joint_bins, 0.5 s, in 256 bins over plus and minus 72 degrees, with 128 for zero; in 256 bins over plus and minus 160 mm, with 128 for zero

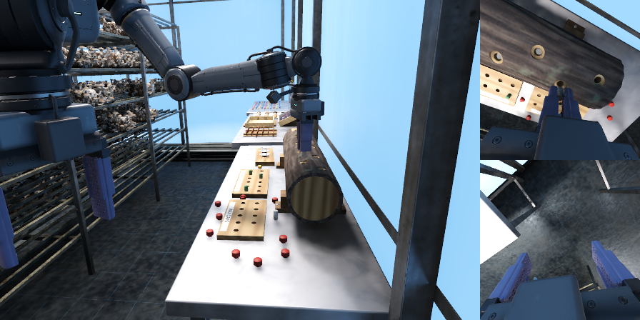R joints 90 41 -110 80 -71 3 130, 546 -304 232, 0 0 -100, 0 -100 0, 94. L joints 33 5 -1 69 22 -102 16, 603 306 186, 0 0 -100, 62 -78 0, 10. Torso joints 639. Base. Camera 860 -460 381, -49 83 -28, 86 50 -4

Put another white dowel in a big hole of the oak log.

128 128 128 128 128 128 128 255 129 126 130 122 127 133 127 0 128 128 128 128
